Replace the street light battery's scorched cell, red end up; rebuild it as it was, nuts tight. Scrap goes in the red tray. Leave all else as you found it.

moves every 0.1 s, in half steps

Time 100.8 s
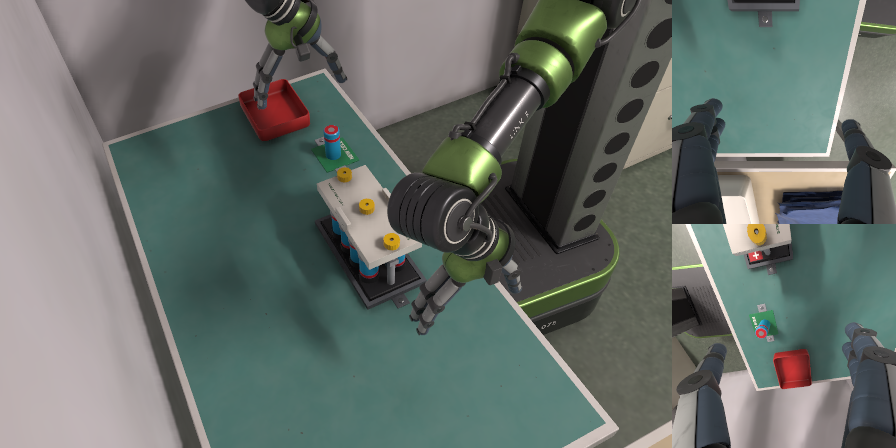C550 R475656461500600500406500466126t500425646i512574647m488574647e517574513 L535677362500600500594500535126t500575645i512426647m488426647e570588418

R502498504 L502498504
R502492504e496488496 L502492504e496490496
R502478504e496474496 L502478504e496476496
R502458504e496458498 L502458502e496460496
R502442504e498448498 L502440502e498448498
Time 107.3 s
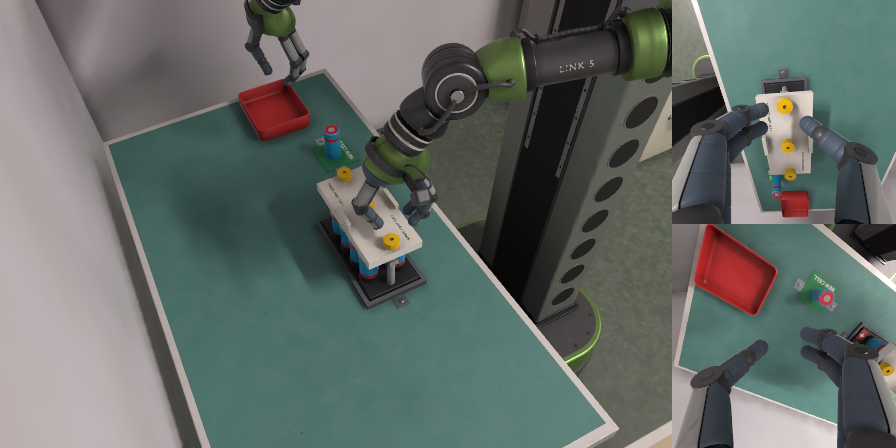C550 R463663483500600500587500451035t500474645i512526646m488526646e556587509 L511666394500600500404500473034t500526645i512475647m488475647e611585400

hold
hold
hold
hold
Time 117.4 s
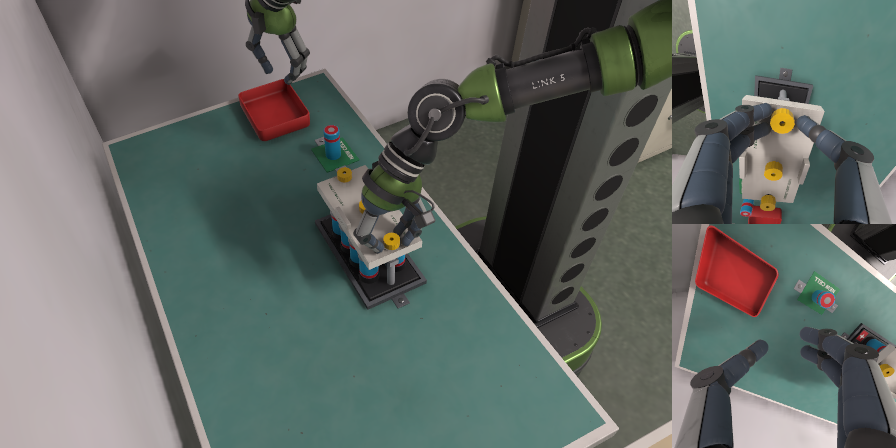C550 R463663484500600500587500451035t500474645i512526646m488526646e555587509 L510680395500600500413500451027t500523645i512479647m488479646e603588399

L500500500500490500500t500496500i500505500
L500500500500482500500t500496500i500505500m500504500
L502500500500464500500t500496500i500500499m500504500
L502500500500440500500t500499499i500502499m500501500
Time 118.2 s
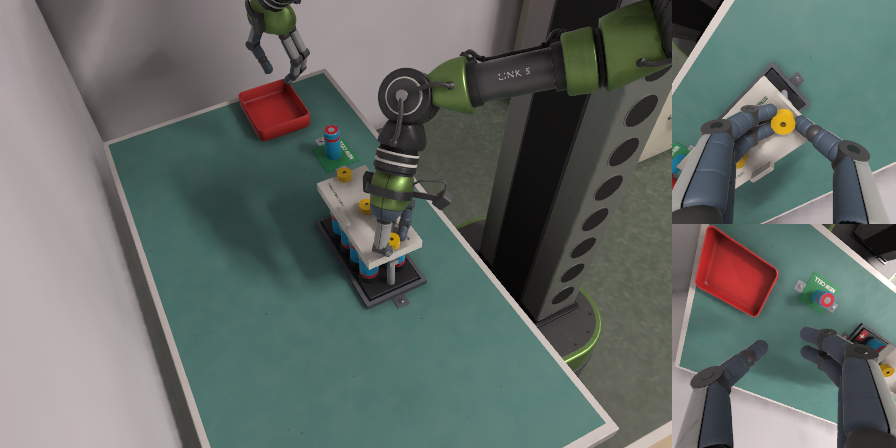C550 R463663484500600500587500451035t500474645i512526646m488526646e555587509 L510681394500600501472501404018t500518645i512484646m488484646e594589398

L502498500498336500500t500492497i500505499
L504496502498334498500t500491497i500506498m500505499
L504496502498334498500t500490497i500507498
L504496502500334498500m500505498
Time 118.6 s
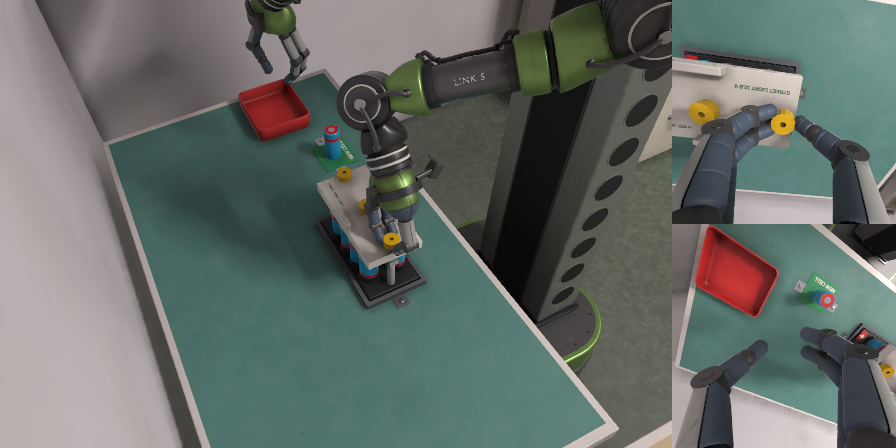C550 R463663484500600500587500451035t500474645i512526646m488526646e555587509 L510681394499600500556501417017t500518645i512484646m488484646e581590400

L502498502500334498500
L502498504502334498500m500506498
L502496504502334498500
L502496504502334498500
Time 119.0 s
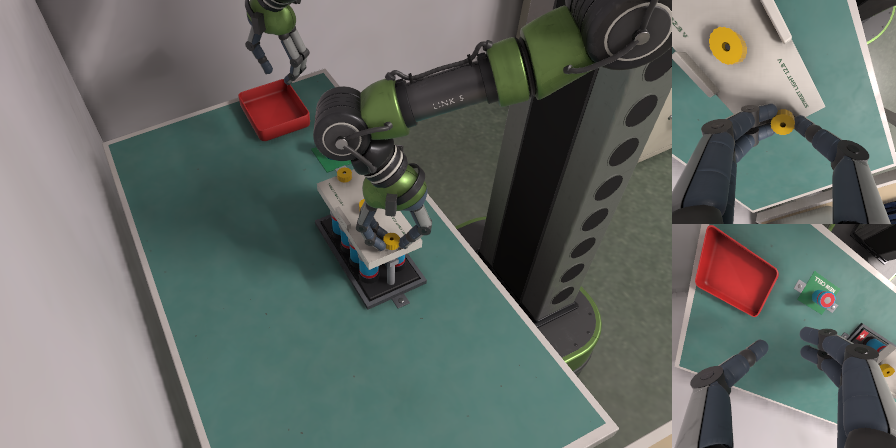C550 R463663484500600500587500451035t500474645i512526646m488526646e555587509 L510681395499600500600501491017t500518645i512484646m488484646e573590400

L500496504502334498500
L500498504502334498500
L500498504502334500500
L500498504502334500500
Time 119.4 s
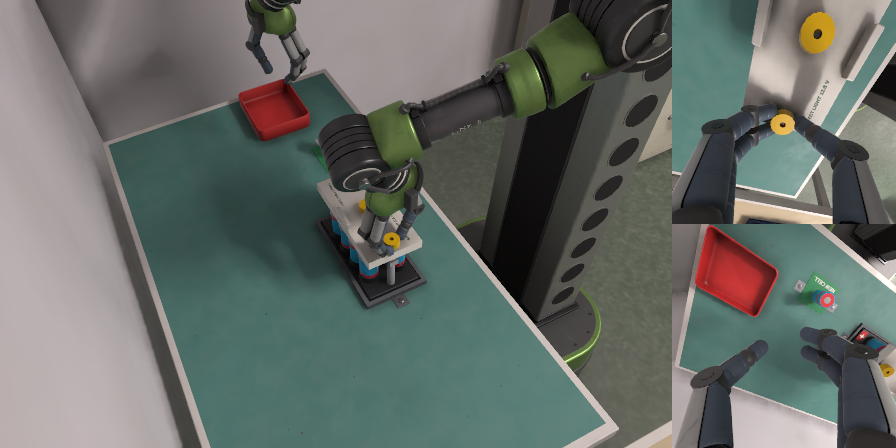C550 R463663484500600500587500451035t500474645i512526646m488526646e555587509 L510681395499600499570501571017t500518645i512484646m488484646e575590399

L500498504502334500500t500492497i500506498m500505498
L498498502502334500500t500493498i500505499m500504499
L498498502502334500500t500494498i500504499
L498498502502334500500m500504499
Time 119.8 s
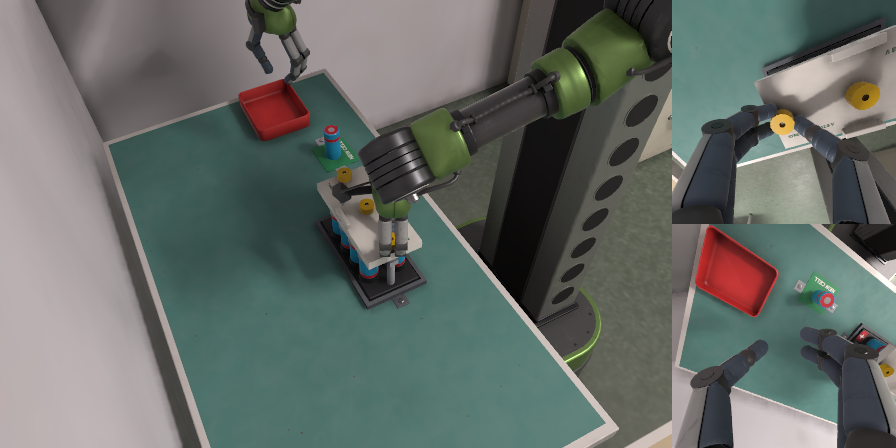C550 R463663484500600500587500451035t500474645i512526646m488526646e555587509 L510681395500600499490501599017t500518645i512484646m488483646e585590401

L500498502502336500500
L500498500502338502500i500505498
L500498500502352502500
L500498500500372504500
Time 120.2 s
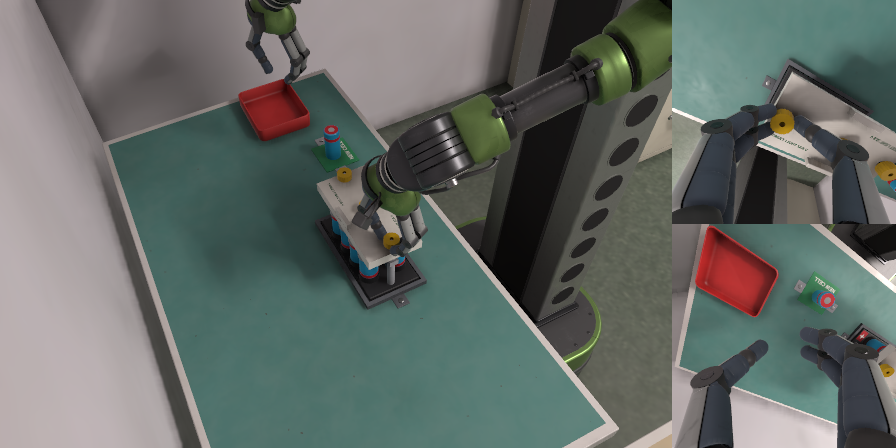C550 R463663484500600500587500451035t500474645i512526646m488526646e555587509 L510680395501600500419501558017t500518645i512484646m488483646e598588405

L500498502500414504500t500493497i500506498m500506498
L498498502500452504500t500491497i500507498
Lm500507498
L500498502
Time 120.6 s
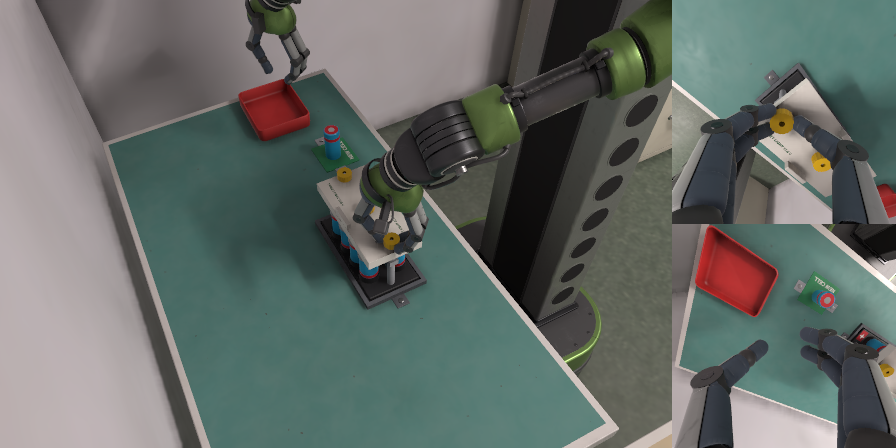C550 R463663484500600500587500451035t500474645i512526646m488526646e555587509 L509680395500600500405500533017t500517644i512483646m488483646e602588404

Li500508497
hold
L500498502500504500500t500495498i500505498m500504498
L502498502500524500500t500498500i500502500m500502500
L502498502500552500500t500501500i500499500m500499500
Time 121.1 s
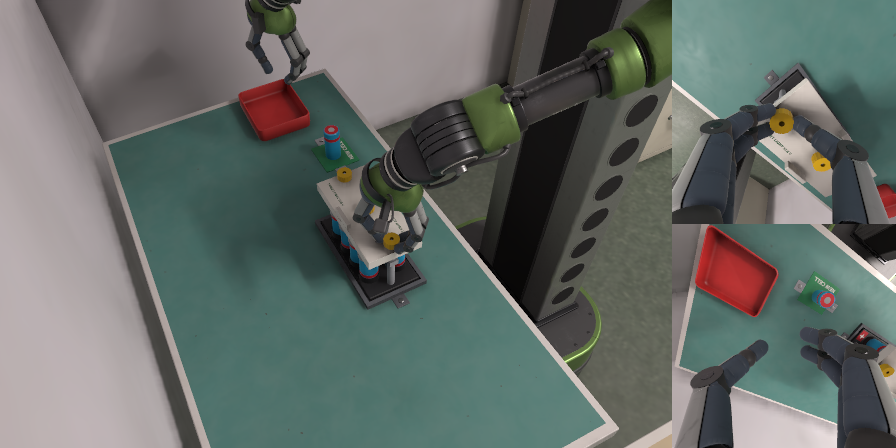C550 R463663484500600500587500451035t500474645i512526646m488526646e555587509 L510680395500600500406500535018t500517645i512482647m488483646e602588404

L502500502500592500500t500502500i500498500m500498500
L502500502500626500500t500503500i500497500m500496500
L502500502500650500500
L500498502502662502500
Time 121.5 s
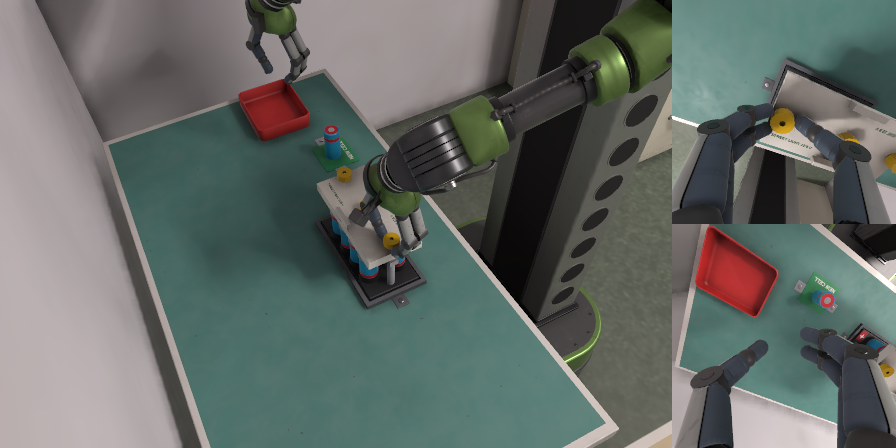C550 R463663484500600500587500451035t500474645i512526646m488526646e555587509 L510681395500600499439501579024t500521645i512480647m488480646e595589404

L502496502502668500500t500501500i500498500
L502496500502668500500t500502500m500499500
L504496500502668498500
L504498500502668498500
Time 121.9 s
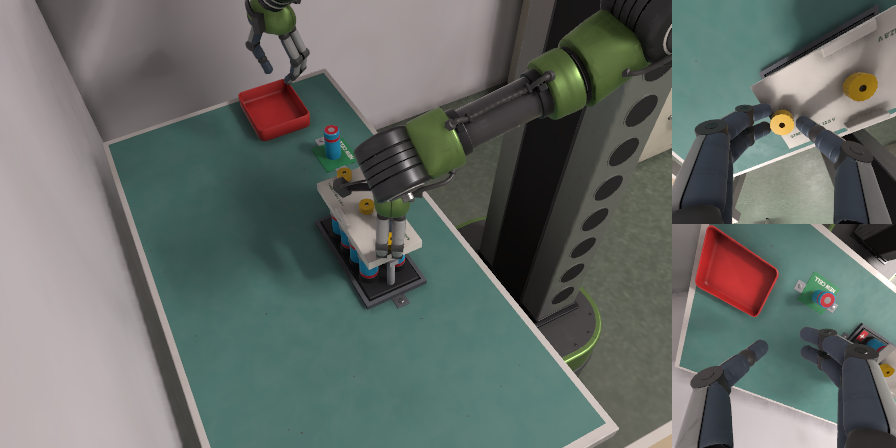C550 R463663484500600500587500451035t500474645i512526646m488526646e555587509 L510680395498600499524501597027t500522645i512478647m488478646e583590400

L504498500500668496500
L504498500498668496500
L504498500498668496500
L504498500500668498500
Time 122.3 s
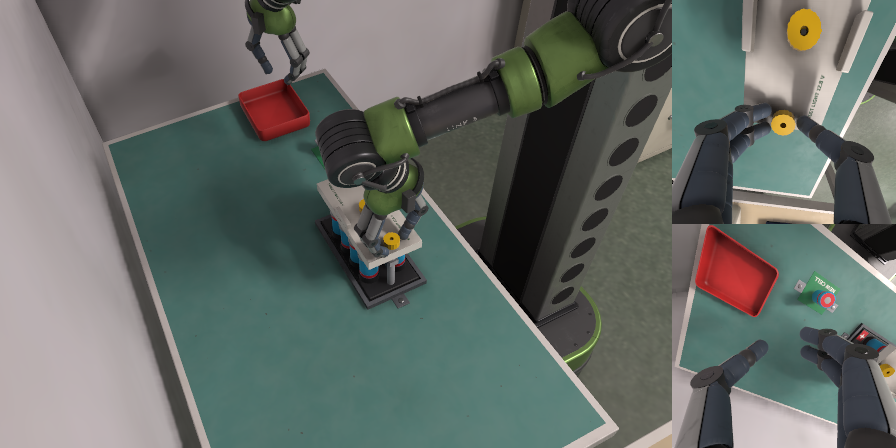C550 R463663484500600500587500451035t500474645i512526646m488526646e555587509 L510681395498600500591502542028t500523645i512478647m488478646e573590399

L502498498500668498500
L502498498500668498500
L502498498498668498500
L502498498498668498500
